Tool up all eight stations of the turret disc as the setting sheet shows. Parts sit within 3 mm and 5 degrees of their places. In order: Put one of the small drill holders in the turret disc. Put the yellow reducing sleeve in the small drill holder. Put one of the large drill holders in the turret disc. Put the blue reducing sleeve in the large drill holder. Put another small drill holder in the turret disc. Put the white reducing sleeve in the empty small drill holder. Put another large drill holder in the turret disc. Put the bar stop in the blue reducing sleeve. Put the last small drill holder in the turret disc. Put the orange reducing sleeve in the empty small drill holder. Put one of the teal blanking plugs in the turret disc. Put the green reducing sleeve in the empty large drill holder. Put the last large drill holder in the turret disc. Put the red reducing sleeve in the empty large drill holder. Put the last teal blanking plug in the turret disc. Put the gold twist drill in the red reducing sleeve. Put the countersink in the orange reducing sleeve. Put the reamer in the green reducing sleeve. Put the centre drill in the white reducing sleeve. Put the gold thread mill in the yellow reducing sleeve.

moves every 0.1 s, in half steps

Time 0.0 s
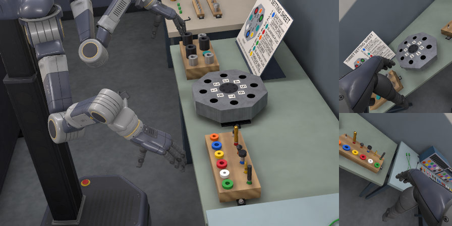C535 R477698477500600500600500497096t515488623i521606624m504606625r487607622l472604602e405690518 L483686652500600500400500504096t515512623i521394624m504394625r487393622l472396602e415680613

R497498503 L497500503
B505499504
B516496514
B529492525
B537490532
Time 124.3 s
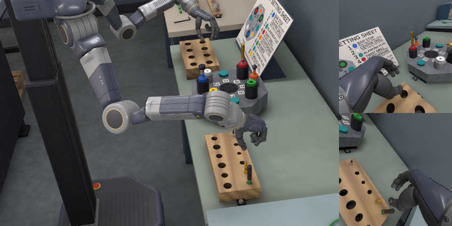C535 R543716510505600503586495550025t515527625i524567625m507567625r490540566l479539560e449684516 L524713693504588452407521531030t515475624i524431625m506431625r490460566l478461560e432695696

R483538416
R488552444
R493562475e499500499
R497558497
R499544501
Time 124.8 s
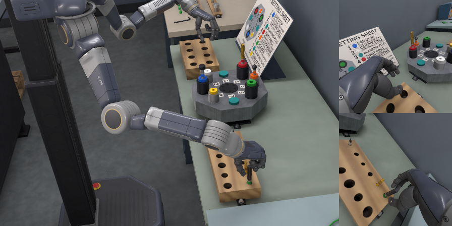C535 R541731500504600503586495550025t515527625i524567625m507567625r490540566l479539560e449683515 L524713693504588452407521531030t515475624i524431625m506431625r490460566l478461560e432695696

R499526501
R497508500
hold
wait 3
R499498501
R499498504
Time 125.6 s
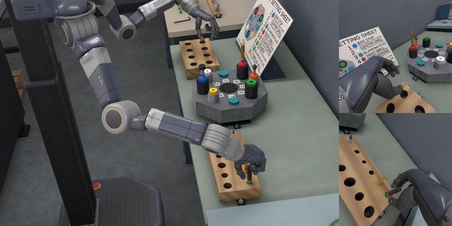C535 R541733500504600503586495550025t515527625i524567625m507567625r490540566l479539560e449684516 L524713693504588452407521531030t515475624i524431625m506431625r490460566l478461560e432695696

hold
hold
hold
R500500500t500506500i500495500m500495500
hold
Rt500506500i500495500m500495500
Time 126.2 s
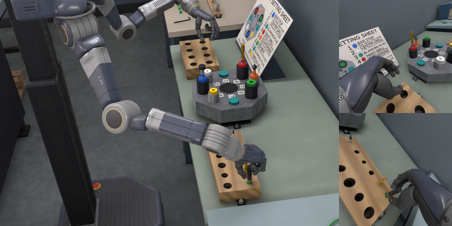C535 R541733500504600503586495550017t515531625i524563625m507563625r490540566l479539560e449684516 L524713693504588452407521531030t515475624i524431625m506431625r490460566l478461560e432695696

Rt500505500i500495500m500495500
Rt500505500i500495500m500495500
Rt500505500i500495500m500495500
Rt500501500i500494500
Rt500504498i499498499m499498499
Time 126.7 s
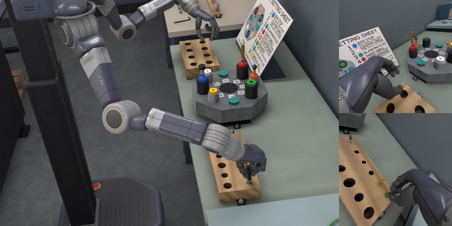C535 R542733500505600503586495550007t515535625i524557626m507557626r490540566l479539560e449684516 L524713693504588452407521531030t515475624i524431625m506431625r490460566l478461560e432695696

Rt501510496i499497498m499496497r500500498l500501498
R497500500t502516495i498496498m499494497r500500497l500500497
Rt501516495i499494498r500500497l501500497
Rt501514495m500494497r500500497l501500497
Ri499492497m500493497r500500497
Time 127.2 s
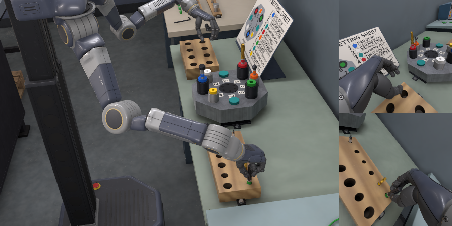C535 R541733500504600503586495550004t515538624i524557626m506557625r490540562l479539556e449684516 L524713693504588452407521531030t515475624i524431625m506431625r490460566l478461560e432695696

Rr500500497l500500498
R499494501r500500497l500500498
R499480501
R497458500r500501498l500501498
R497430500
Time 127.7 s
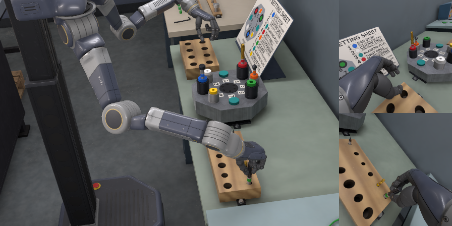C535 R541729500504600502586495550004t515538624i524556625m506557625r491540558l479540553e449683515 L524713693504588452407521531030t515475624i524431625m506431625r490460566l478461560e432695696

R499410504
R501404523r499501498l500501499
R504408544
R508424566e510492498
R509442583r500502499l500501499e512498505
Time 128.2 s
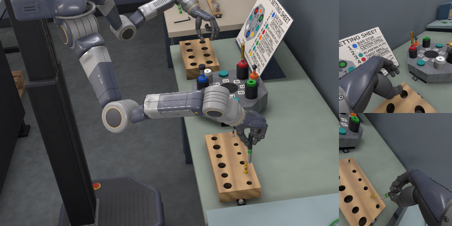C535 R543706509505600502586495550004t515538624i524556625m506557625r490542556l478541551e450681513 L524713693504588452407521531030t515475624i524431625m506431625r490460566l478461560e432695696

R511458593e514504515
R512470598e517506520
R512480601e520506523
R513484603e523504523
R513484603
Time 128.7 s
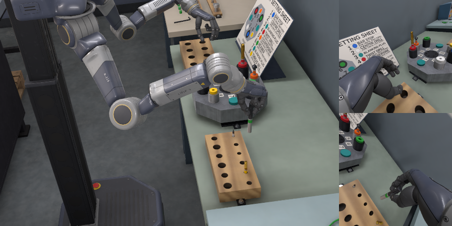C535 R547698536504600502586495550004t515538624i524556625m506557625r490543556l478542550e455682518 L524713694504588452407521531030t515475624i524431625m506431625r490460566l478461560e432695696

R512484601
R512484601
R512484601
R512482601
R512482601t500512496i498493497
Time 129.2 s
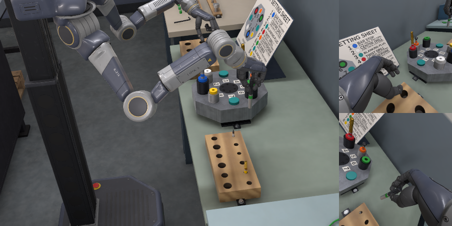C535 R551694564504600502586495550004t515538624i524556625m506557625r490543556l478542550e463681526 L524713694504588452407521531030t515475624i524431625m506431625r490460566l478461560e432695696

R512484601e542480531
R513486600
R513486600
R512488601
R510496600
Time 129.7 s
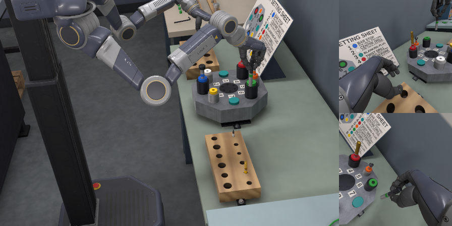C535 R556691592504600502586495550004t515538624i524556625m506557625r490543556l478542550e475676537 L524713694504588452407521531030t515475624i524431625m506431625r490460566l478461560e432695696

R510504591
R508516566
R504522538
R499516513
R497506500
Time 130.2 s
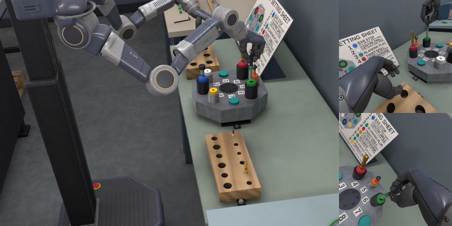C535 R558695608504600502586495550004t515537624i524556625m506557625r490543556l478542550e479674546 L524713694504588452407521531030t515475624i524431625m506431625r490460566l478461560e432695696

hold
hold
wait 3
R497496497
hold
R498498496
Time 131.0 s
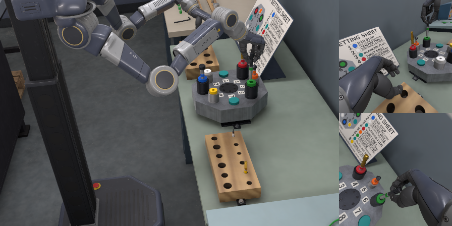C535 R558695608504600502586495550004t515537624i524556625m506557625r490543556l478542550e479674546 L524713694504588452407521531030t515475624i524431625m506431625r490460566l478461560e432695696

hold
R497498497
hold
R499502499
R501510496
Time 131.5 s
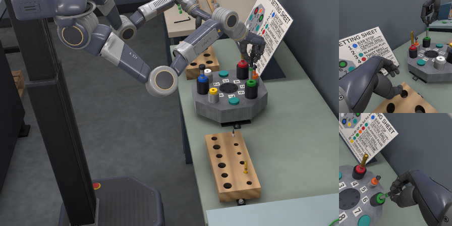C535 R559696608504600502586495550004t515537624i524556625m506557625r490543556l478542550e479675546 L524713694504588452407521531030t515475624i524431625m506431625r490460566l478461560e432695696

R501516496e498500496
R500520497t501513496m500492496
R499526499
R494534500
R494532500
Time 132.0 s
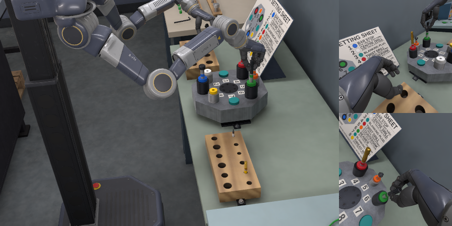C535 R559704608504600502586495550004t515537624i524556625m507557625r490543556l478542550e477677545 L524713694504588452407521531030t515475624i524431625m506431625r490460566l478461560e432695696

R496524499
R497514500
R499506499
hold
R497502497
hold
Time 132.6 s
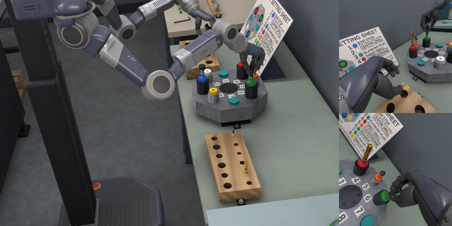C535 R559706608505600502586495550004t515537624i524556625m507557625r490543556l478542550e475678546 L524713694504588452407521531030t515475624i524431625m506431625r490460566l478461560e432695696

Rt501507498i499497499m500496498
R497500497t500499500i500500501m500499500
R497498497t500498500i500501500m500501500
R499496499t500497500i500502500m500503500
R499484499t500497500i500504499m500504500
